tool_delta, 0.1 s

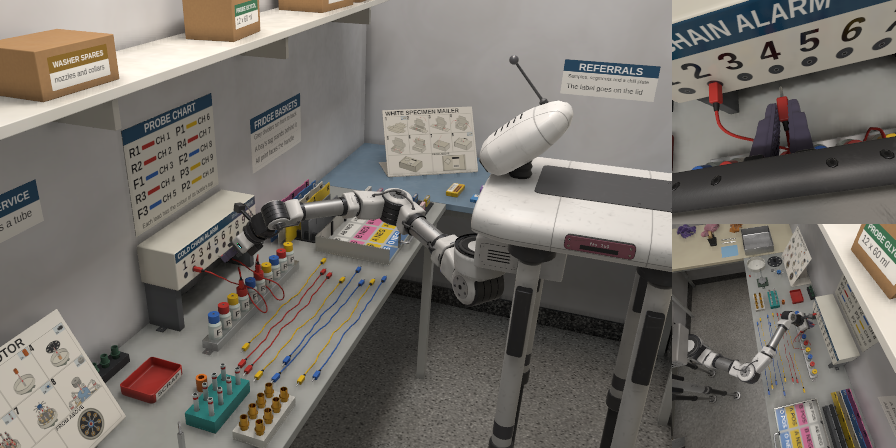R -309 902 1692, -66 70 27, 38 1 92, 11. Base. Camera 1934, 0 43 90, 100 0 0

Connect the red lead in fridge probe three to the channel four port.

R499500508500500500489 B500500500
